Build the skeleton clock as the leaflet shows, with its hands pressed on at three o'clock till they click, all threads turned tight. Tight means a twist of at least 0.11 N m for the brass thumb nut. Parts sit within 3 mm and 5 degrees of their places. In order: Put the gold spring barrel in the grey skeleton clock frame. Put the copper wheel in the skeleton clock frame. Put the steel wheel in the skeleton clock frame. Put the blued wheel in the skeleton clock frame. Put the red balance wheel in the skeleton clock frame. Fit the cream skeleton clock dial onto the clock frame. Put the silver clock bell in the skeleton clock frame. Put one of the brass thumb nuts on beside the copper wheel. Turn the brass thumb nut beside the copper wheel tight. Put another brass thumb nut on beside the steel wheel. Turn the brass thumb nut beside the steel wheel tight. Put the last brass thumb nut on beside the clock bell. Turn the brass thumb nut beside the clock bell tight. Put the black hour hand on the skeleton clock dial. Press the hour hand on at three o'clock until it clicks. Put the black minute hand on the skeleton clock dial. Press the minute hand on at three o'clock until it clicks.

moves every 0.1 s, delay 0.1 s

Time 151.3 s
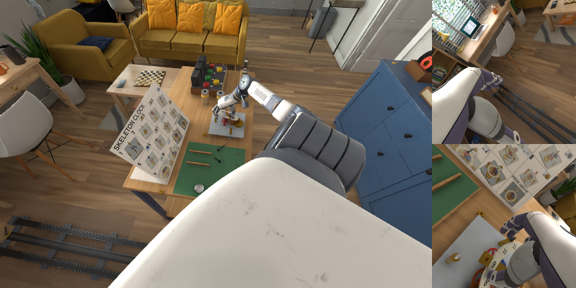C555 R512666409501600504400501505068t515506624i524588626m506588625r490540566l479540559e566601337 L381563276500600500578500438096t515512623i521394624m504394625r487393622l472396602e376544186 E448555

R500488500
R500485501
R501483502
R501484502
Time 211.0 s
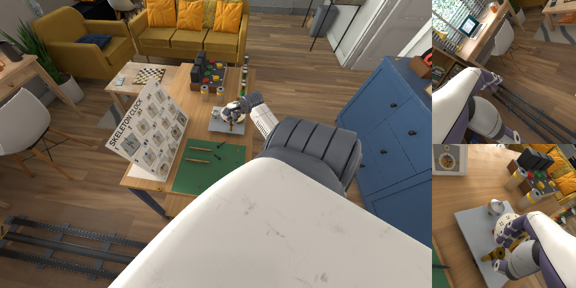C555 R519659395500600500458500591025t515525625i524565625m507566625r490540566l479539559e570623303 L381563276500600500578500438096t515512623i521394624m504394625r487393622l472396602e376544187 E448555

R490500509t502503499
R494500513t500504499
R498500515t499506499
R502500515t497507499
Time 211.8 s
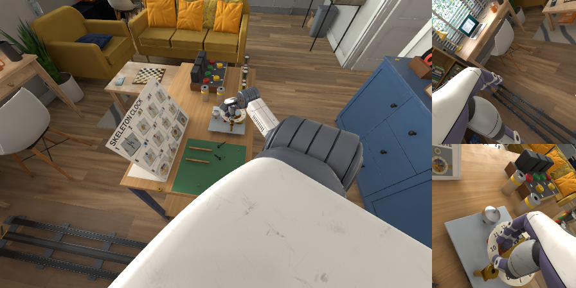C555 R518659402500600500459500591019t516532624i524565625m507566625r490540566l479539559e567622309 L381563276500600500578500438096t515512623i521394624m504394625r487393622l472396602e376544186 E448555

R511500490t499498500
R506500487t501497501
R502501486t502495501
R498501487t503495501
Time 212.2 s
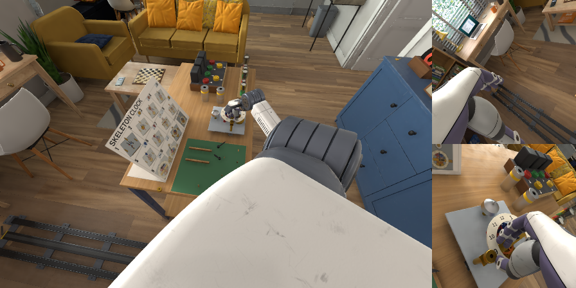C555 R522659399500600500459500591019t512531623i524565625m507566625r490540566l479539559e570622306 L381563276500600500578500438096t515512623i521394624m504394625r487393622l472396602e376544186 E448555

R495501487t505495501
hold
R498500497
Rt500501500
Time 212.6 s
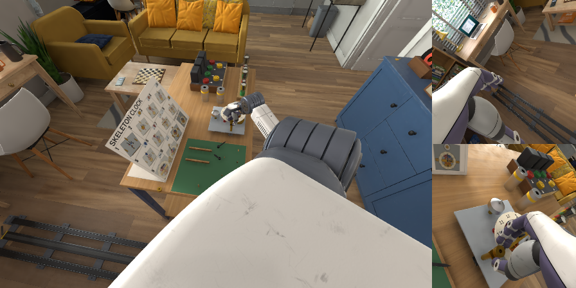C555 R521659395500600500458500591024t516526625i524565625m507566625r490540566l479539559e571623302 L381563276500600500578500438096t515512623i521394624m504394625r487393622l472396602e376544186 E448555

Rt499502500
hold
R497499500
R491498502
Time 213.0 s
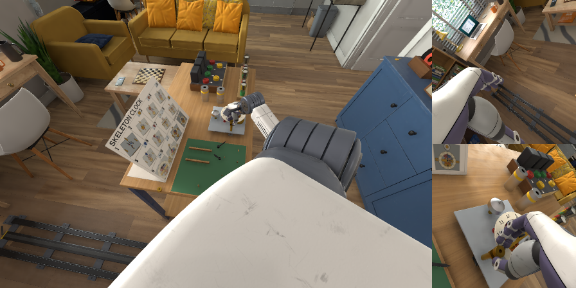C555 R521660395500600499459500591023t515528625i524565625m507566625r490540566l479539559e571623302 L381563276500600500578500438096t515512623i521394624m504394625r487393622l472396602e376544186 E448555

R488499505
R488499509
R491500512t501505499
R494500515
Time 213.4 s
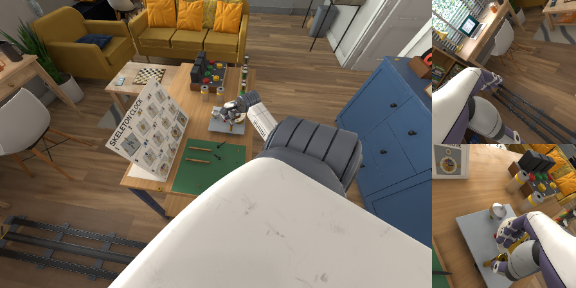C555 R516659397500600499458501591029t516521626i524565625m507566625r490540566l479539559e568623305 L381563276500600500578500438096t515512623i521394624m504394625r487393622l472396602e376544187 E448555

R500500516t498510498
R505500515t496510498
R510501510t494508498
R512500505t493505499
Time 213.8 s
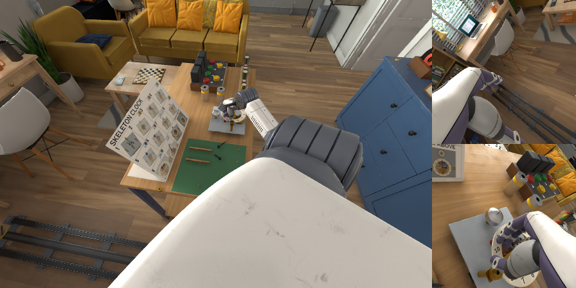C555 R517659402500600499459501591020t518530624i524565625m507566625r490540566l479539559e567622309 L381563276500600500578500438096t515512623i521394624m504394625r487393622l472396602e377544186 E448555

R512500498t498499500
R511500492t501496501
R509501488
R505501486t502495501
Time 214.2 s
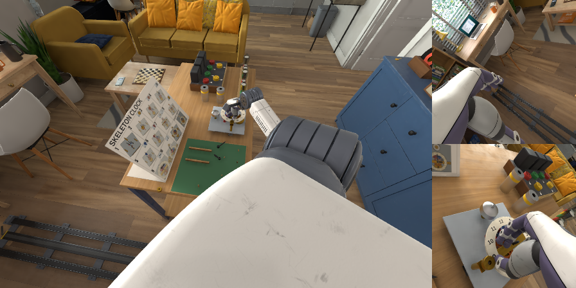C555 R521659401500600500458500591017t513533623i524565625m507566625r490540566l479539559e569621308 L381563276500600500578500438096t515512623i521394624m504394625r487393622l472396602e376544186 E448555

R500501486t502493502
R495501487t503492502
R491501490t505494502
R488501495t506497501
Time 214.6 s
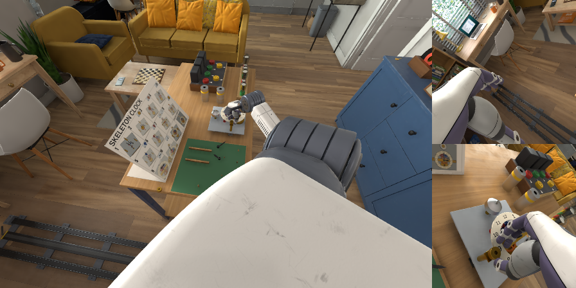C555 R521659396500600500458500591025t513526625i524565625m507566625r490540566l479539559e570622303 L380563276500600500578500438096t515512623i521394624m504394625r487393622l472396602e376544186 E448555

R487500502t504500500
R489500507t502502499
R493500511t500503499
R496500513t499504499
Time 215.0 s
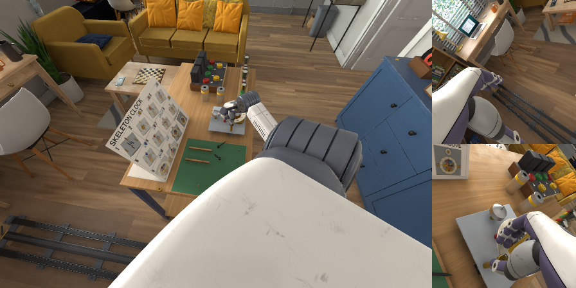C555 R517659397500600499458501591027t518523625i524565625m507566625r490540566l479539559e568623304 L381563276500600500578500438096t515512623i521394624m504394625r487393622l472396602e376544186 E448555

R499500514t497506499
R504500514t495507499
R509500511t494507499
R513500506t491506499
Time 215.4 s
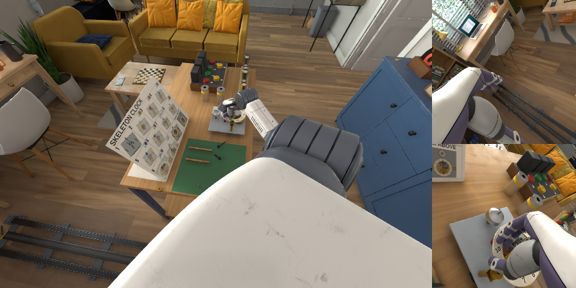C555 R516659402500600499459500591022t521528624i524565625m507566625r490540566l479539559e567622309 L381563276500600500578500438096t515512623i521394624m504394625r487393622l472396602e377544187 E448555

R513501498t494501499
R512501492t498498500
R508500488t501497501
R504500486t502496501
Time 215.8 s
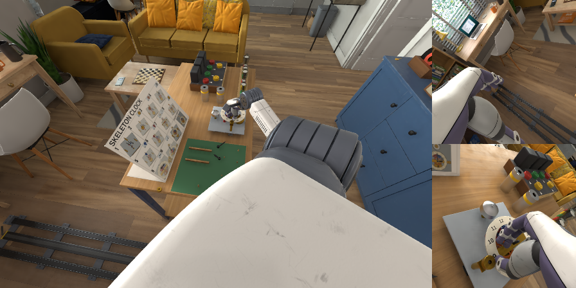C555 R521659401500600500459500591018t512532623i524565625m507566625r490540566l479539559e569621307 L381563276500600500578500438096t515512623i521394624m504394625r487393622l472396602e376544186 E448555

R500501486t503494501
R496501487t504494501
R491500491t506496501
R488500496t505498501
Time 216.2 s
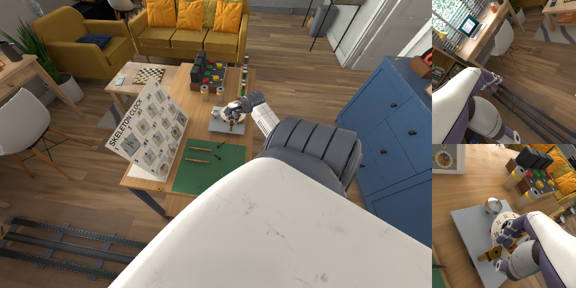C555 R521660396500600500458500591024t513526624i524565625m507566625r490540566l479539559e570622303 L380563276500600500578500438096t515512623i521394624m504394625r487393622l472396602e376544186 E448555

R487500502t504500501
R489500507t502502500
R492500511t500504500
R496500513t499505499
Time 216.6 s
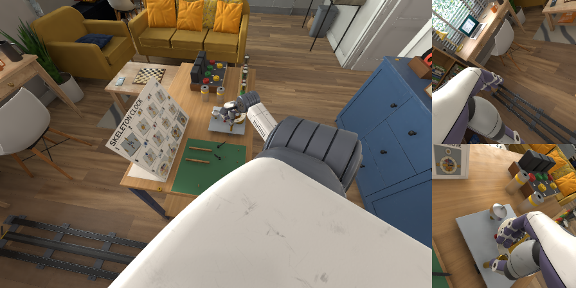C555 R517660397500600499458501591027t519523626i524565625m507566625r490540566l479539559e568623304 L381563276500600500578500438096t515512623i521394624m504394625r487393622l472396602e376544186 E448555

R500500514t497506499
R504500514t496507498
R509500510t493506498
R513500506t491507498
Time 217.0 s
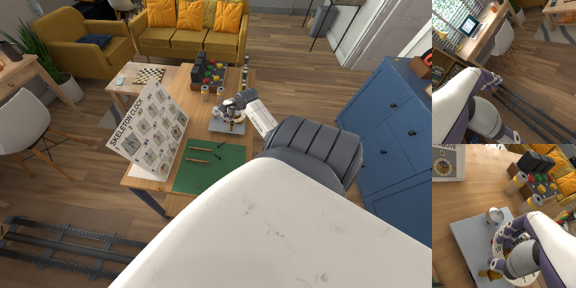C555 R516659401500600499459501591025t523525625i524565625m507566625r490540566l479539559e567622309 L381563276500600500578500438096t515512623i521394624m504394625r487393622l472396602e377544187 E448555

R515500501t488507499
R516500495t486503499
R511501489t493499500
R505500486t498497500
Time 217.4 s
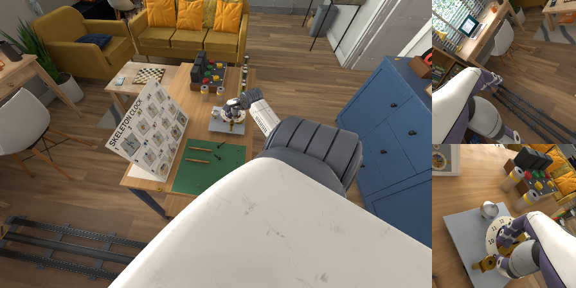C555 R521660400500600499459500591017t511533623i524565625m507566625r490540566l479539559e568621307 L381563276500600500578500438096t515512623i521394624m504394625r487393622l472396602e376544186 E448555

R500499486t503496501
R497500487t505496501
R496501490t506497501
R497501495t506498501
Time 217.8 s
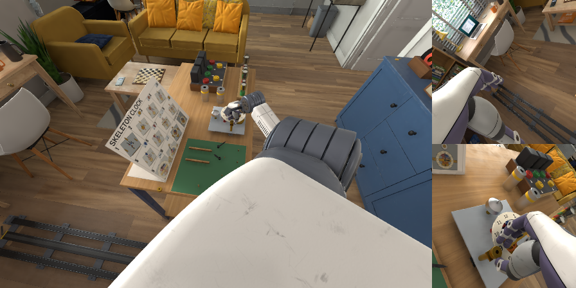C555 R521659395500600500458500591022t512528624i524565625m507566625r490540566l479539559e571622303 L381563276500600500578500438096t515512623i521394624m504394625r487393622l472396602e376544186 E448555

Rt504500501
Rt501500500
Rt499501500
Rt498506500i500495500m500495500
Rt499506500
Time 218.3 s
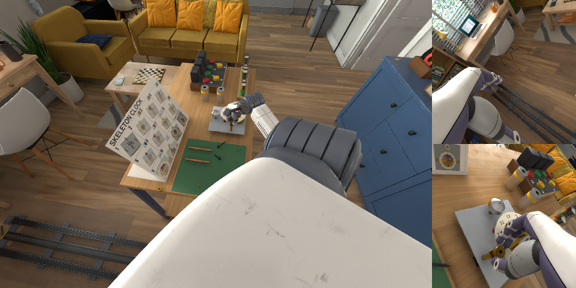C555 R521660395500600500458500591023t516528625i524565625m507566625r490540566l479539559e571622302 L381563276500600500578500438096t515512623i521394624m504394625r487393622l472396602e376544186 E448555

Rt499501500i500494500m500495500
Ri500494500m500495500
Ri499499500m500495500
R500500500t500504499i499498499m500499500
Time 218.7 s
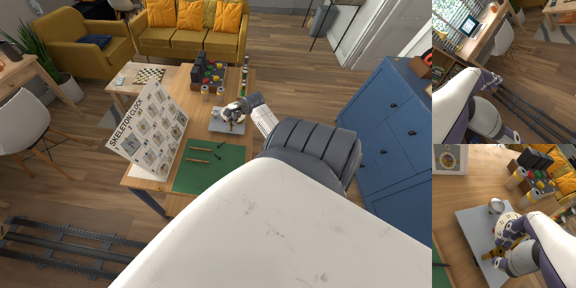C555 R521659395500600500459500591016t515529625i524560626m507560626r490540566l479539559e571622302 L381563276500600500578500438096t515512623i521394624m504394625r487393622l472396602e376544186 E448555

Rt501514496i499494498m499497498r500500499l500500499
Rt501522493i498490497m499494496r500500497l500500497
R500500500500501500500t501521493m499492496l501500497
R500501500500505500500i498489496r500500497
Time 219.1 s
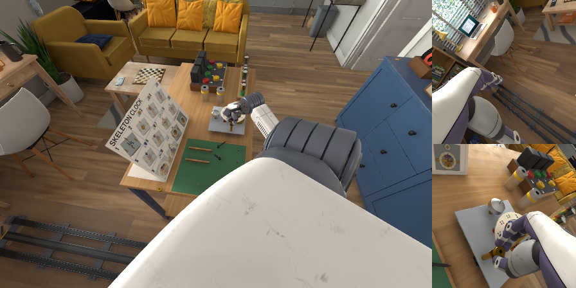C555 R521659394500600500459500591013t516531624i524559626m506558625r490540564l479539558e571622302 L381563276500600500578500438096t515512623i521394624m504394625r487393622l472396602e376544186 E448555

R500502500500512500500t501520494r500500497l501501497
R500502500500522500500t501521493m500492496
R500502500500532500500t502522493i497489496m500491496r500500497l500500498
R500502501500543499500t504525491i497488495m500490495r499500497l500500498
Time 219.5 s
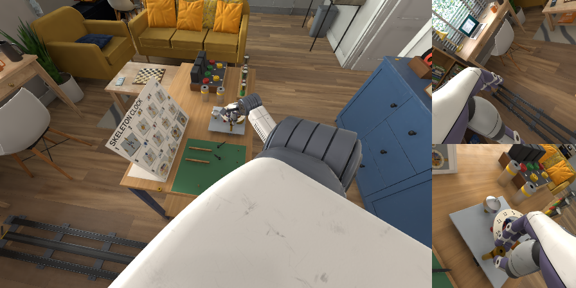C555 R521660394499600500474500597012t514531624i524558625m506558625r491540560l479540554e566626300 L381563276500600500578500438096t515512623i521394624m504394625r487393622l472396602e376544186 E448555

R500502501499553499500t506526490i497488495m499488494
R501502500499559500500t508527490r500501498l500501498
R500502500500559500500m499487494e440505514
R500501500500560499500t512526491l500501499e449497524
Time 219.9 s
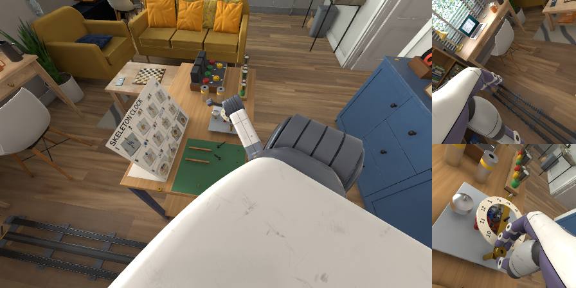C555 R521660395499600500540501592011t509532624i524556625m506559625r490540558l479540552e543633298 L381563276500600500578500438096t515512623i521394624m504394625r487393622l472396602e376544187 E448555

R501501500499559499500t514525491r499501499
R500501500499551500500
R498501500499540500500t518525491i497488496r499502499l500501499
R498501501500523499500
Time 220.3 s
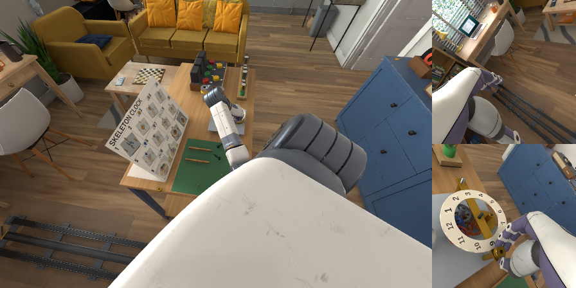C555 R521660394499600500593501537009t506533623i524557625m507558625r490541556l478541551e523631308 L381562276500600500578500438096t515512623i521394624m504394625r487393622l472396602e376544187 E448555

Rt520524491i497486495m498488494
R498500502500502500500
Rt521523491i496484493
hold
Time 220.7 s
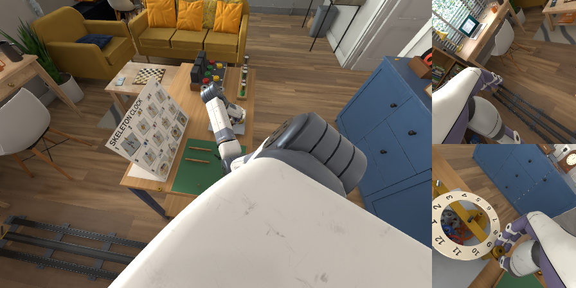C555 R521660394500600500599500517007t507535623i525558626m506556624r490543556l478542550e518629311 L381562276500600500578500438096t515512623i521394624m504394625r487393622l472396602e376544187 E448555

R498501503500499500500t511512497i498492497m500495498
R498500503500497500500t500501500i501500500m500501500
R498500503500492501500t500498500i500502500m500503500
R499501503500487501500t501496500i500504500m500504500
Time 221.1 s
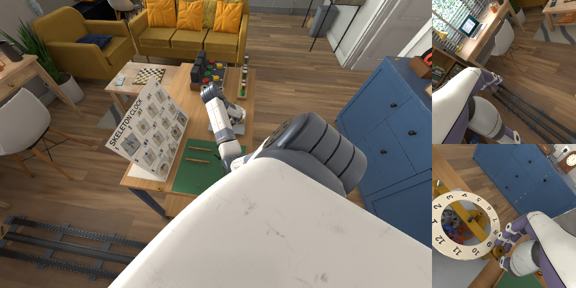C555 R521660394500600500598500518008t506535623i525559626m506557624r490543556l478542550e518629311 L381563276500600500578500438096t515512623i521394624m504394625r487393622l472396602e376544187 E448555

R499501502500479500500t504494501i500507500m500505500r500499502l500499501e521506490
R499501502500468500500t508494501i499506499m501505500r501497503l501498505
R500500500499461500500t509496501i499502499m501505500r500498506l500499504
R501500500500459500500t505500501m501503501r500499504l501498504
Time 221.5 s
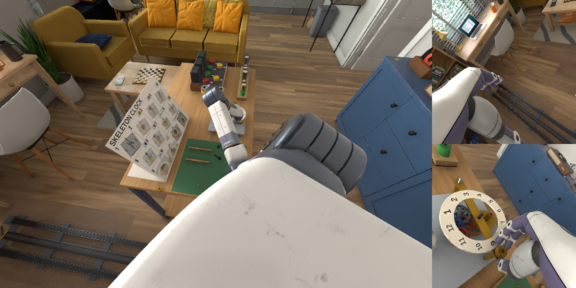C555 R521660394500600500589500545021t509529624i525565626m506563625r490541558l478541552e526631306 L381563276500600500578500438096t515512623i521394624m504394625r487393622l472396602e376544186 E448555

R500500500500460500500m500500501l501499504
R500500500500461501500r500500502l501499504e545500488
R500500500500462501500r500500502
R501500500500463500500r500500502
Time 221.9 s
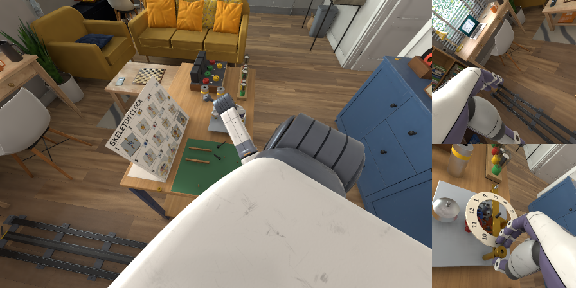C555 R520660395500600500551500586022t515528625i524565625m507565625r490540562l479539558e542633300 L381563276500600500578500438096t515512623i521394624m504394625r487393622l472396602e376544186 E448555

R501500500500472500500r500500502l500500501
R500500500500485501500r500500502
Rr500500502
R500500500
